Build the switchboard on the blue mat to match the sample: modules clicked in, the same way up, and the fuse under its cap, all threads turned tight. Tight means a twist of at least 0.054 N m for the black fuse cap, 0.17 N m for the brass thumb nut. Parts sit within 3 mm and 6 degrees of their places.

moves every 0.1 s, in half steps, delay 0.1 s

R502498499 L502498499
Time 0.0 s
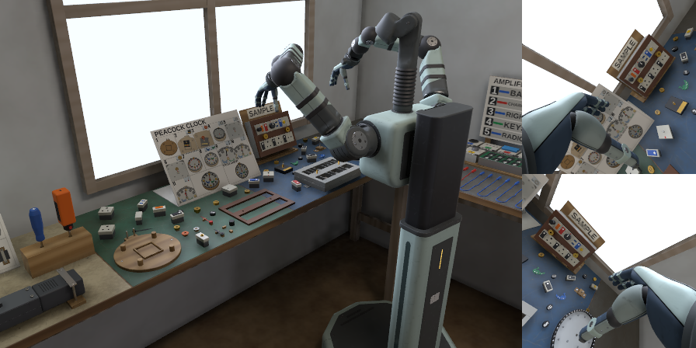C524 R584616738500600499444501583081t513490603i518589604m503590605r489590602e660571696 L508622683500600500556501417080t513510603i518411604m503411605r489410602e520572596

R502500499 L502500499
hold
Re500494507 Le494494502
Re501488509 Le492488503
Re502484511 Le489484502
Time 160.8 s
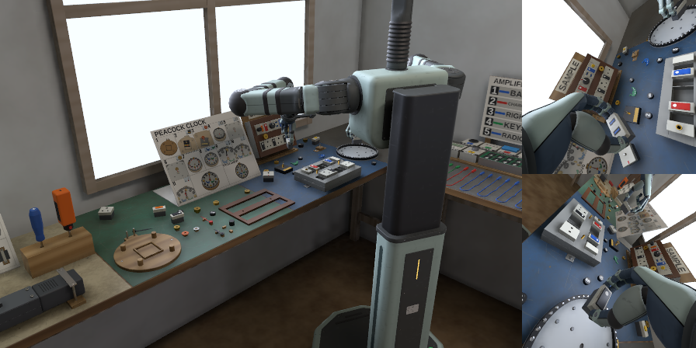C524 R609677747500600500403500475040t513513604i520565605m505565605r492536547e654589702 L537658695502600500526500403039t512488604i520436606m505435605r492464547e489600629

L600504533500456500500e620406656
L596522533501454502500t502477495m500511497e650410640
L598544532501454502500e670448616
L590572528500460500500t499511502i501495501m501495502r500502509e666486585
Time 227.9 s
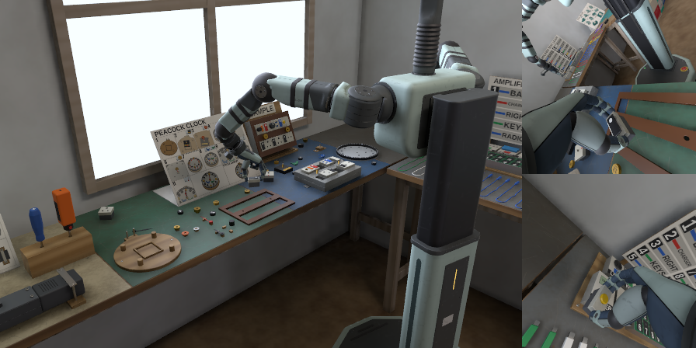C524 R706676748500600500589500546040t512513604i520565605m506565605r492536547e678576690 L495676638500600500404500474039t513487605i520435605m505435605r491464547e506581599

Rt502526494 L591494547500416500500
Rt502525494 L609494556501402502500t502477495
L616496559499398503500
Rt502524495i499488498m500489497 L616496559498394501500t501478495i499510498m500510497
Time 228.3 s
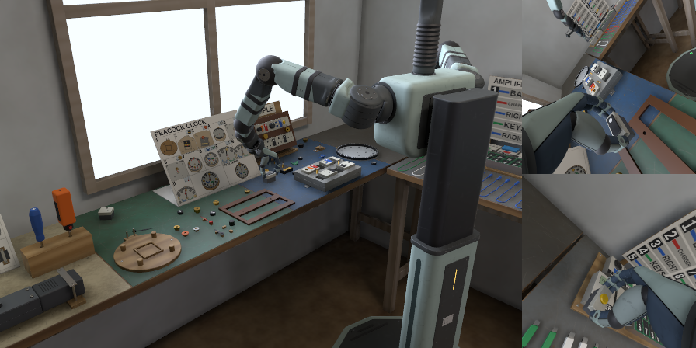C524 R706676748500600500589500546039t512513604i520565605m505565605r492536547e677576690 L516675649499600499441499419039t513487605i520435605m505435605r491464547e511566601

L611498559500396500500e536476541
Rt502522495i499489498 L596500551501410502500e532496546
Rt502521495m500490497 L579502540501426502500t502476494i499511498m500511497e527512547
L570502534501434502500t502475494i499512498m500512497e537520557
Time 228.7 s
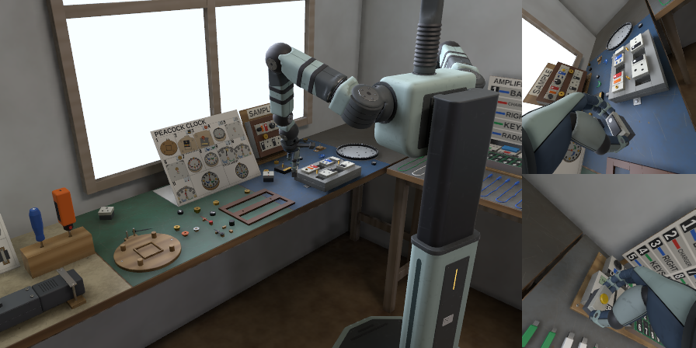C524 R706676748500600499589500546040t512513604i520565605m505565605r492536547e677576690 L535675660500600498498498400039t513487605i520435605m505435605r491464547e518564609

L567504534501436502500e568520582
Rt502523495 L565508535501436502500
L567512537501438502500
L562514533501442502500
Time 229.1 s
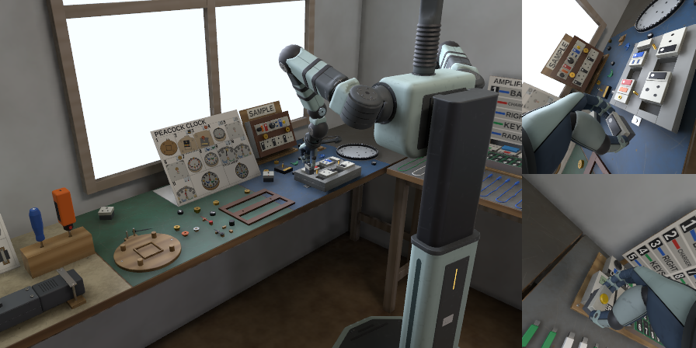C524 R706676748500600500589500546040t512513604i520565605m506565605r492536547e677576690 L549676667500600499542499409039t513487605i520435605m505435605r491464547e536569627

L550516526498450501500
L532512514498466501500t501476494
L511506502501484502500
hold
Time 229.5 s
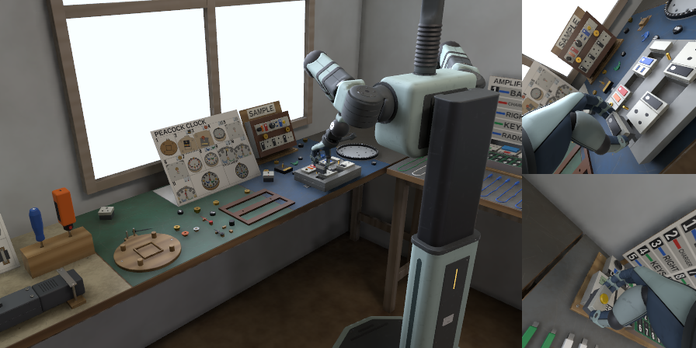C524 R706676748500600499589500546040t512513604i520565605m506565605r492536547e677576690 L559679673500600499568499426039t513487605i520435605m505435605r491464547e549575635

hold
hold
hold
hold
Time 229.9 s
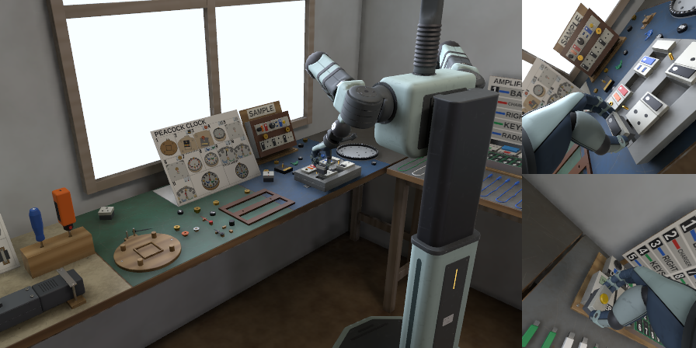C524 R706676748500600500589500546040t512513604i520565605m506565605r492536547e677576690 L559679673499600499568500427039t513487605i520435605m505435605r491464547e550575636

hold
L498500497
hold
hold
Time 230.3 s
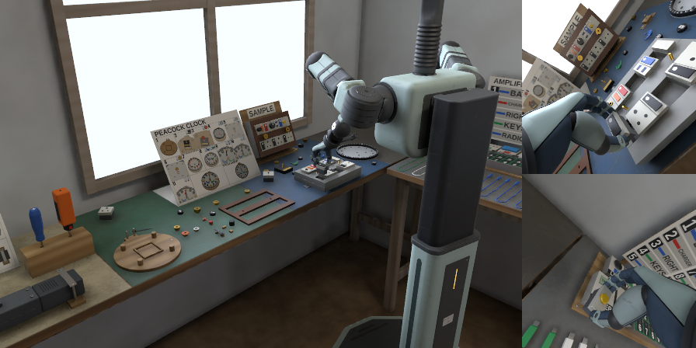C524 R706676748500600499589500546040t512513604i520565605m506565605r492536547e677576690 L559679673499600499568500427039t513487605i520435605m505435605r491464547e549575636

L499498498
hold
L499500498
L496504498
L496512498503502501500
L496516498
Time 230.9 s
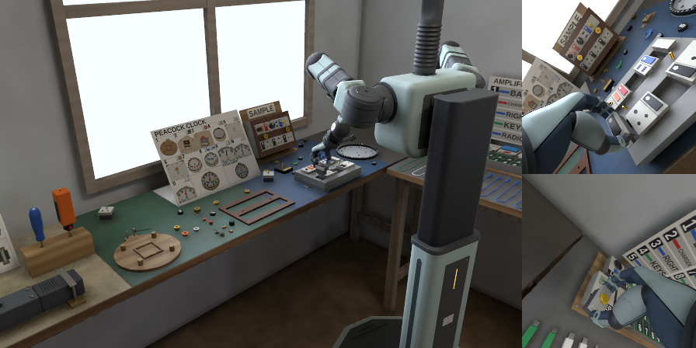C524 R706676748500600499589500546040t512513604i520565605m506565605r492536547e677576690 L558681673499600500568501426039t513487605i520435605m505435605r491464547e549576636

L498518497
L498514497
L499508498
hold
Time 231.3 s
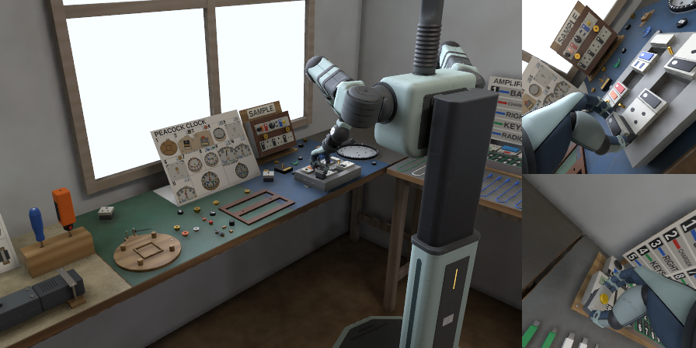C524 R706676748500600499589500546040t512513604i520565605m506565605r492536547e677576690 L558684673499600500567501426039t513487605i520435605m505435605r491464547e549579636

hold
hold
L499502496
L501504494
L501506494
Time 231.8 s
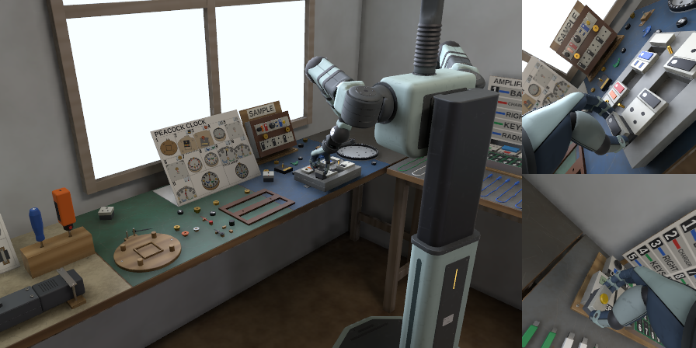C524 R706676748500600499589500546040t512513604i520565605m506565605r492536547e677576690 L558685673499600500567501426039t513487605i520435605m505435605r491464547e549579636

L501508497
hold
L499502496500502500500
L499498496
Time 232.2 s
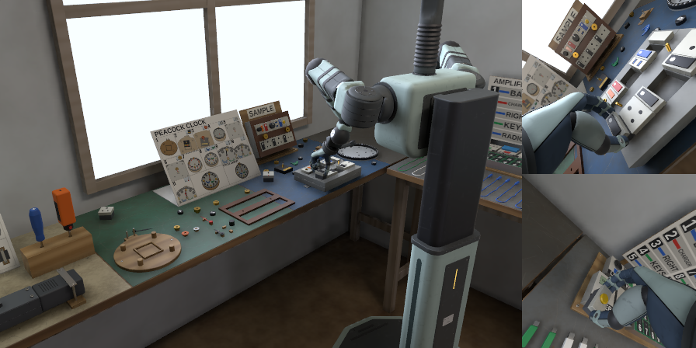C524 R706676748500600499589500546040t512513604i520565605m506565605r492536547e677576690 L558686673499600500567501426039t513487605i520435605m505435605r491464547e550580637

hold
Rt503523495
hold
L501500497
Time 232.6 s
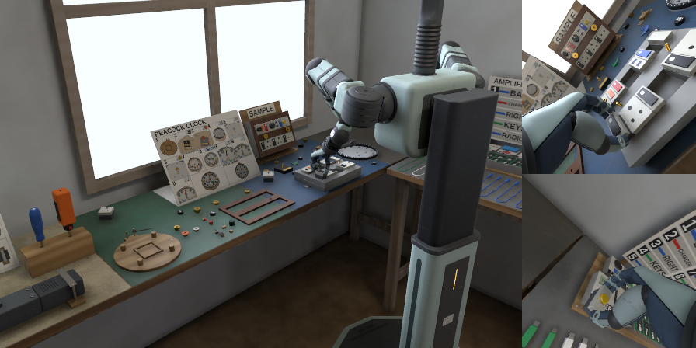C524 R706676748500600499589500546040t513512604i520565605m506565605r492536547e677576690 L558686673499600500567501426039t513487605i520435605m505435605r491464547e550580637

L501506497
L501512497501500502500
L501518497
L499524498
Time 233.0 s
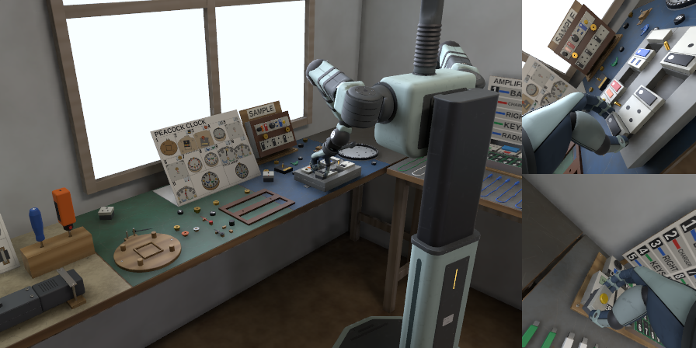C524 R706676748500600500589500546040t513512604i520565605m506565605r492536547e677576690 L558688673498600501567502426039t513487604i520435605m505435605r491464547e550582637

L499526498
L501522497
L499522496
Lt503473493m500512497
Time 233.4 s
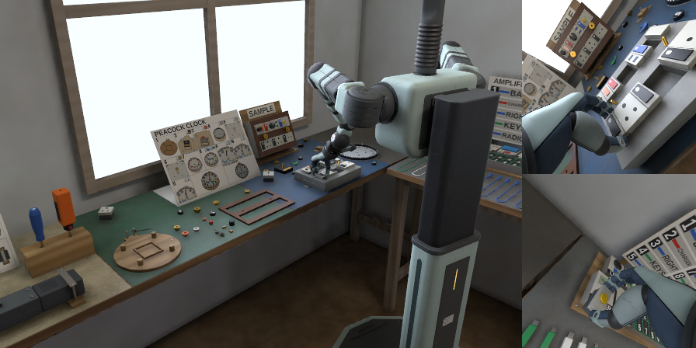C524 R706676748500600500589500546040t513512604i520565605m506565605r492536547e677576690 L558690673498600501567502426039t512487604i520436605m505435605r491464547e551584638

Li499513498
hold
hold
R487482495500496500500 L501512497t501486498i499506499m500506499
R470462492500488500500 L501506497t500500501i500500499m500501500
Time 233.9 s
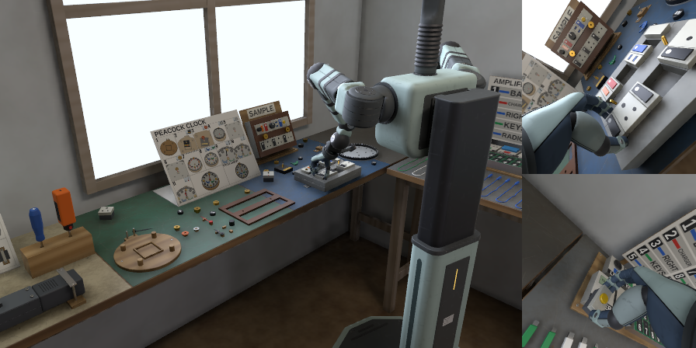C524 R705675748500600500589500547040t513512604i520565605m506565605r492536547e677575690 L558690673498600501567502426039t512488604i520435605m505435605r491464547e550584638

R447436486500478500500 L499502496t500501500i500499500m500499500
R426418478500472500500 L499498496
R407424472500464500500 Lt501500500i500499501m500499500
R392444467500456500500 L499496496t500501500i500499500m500499500
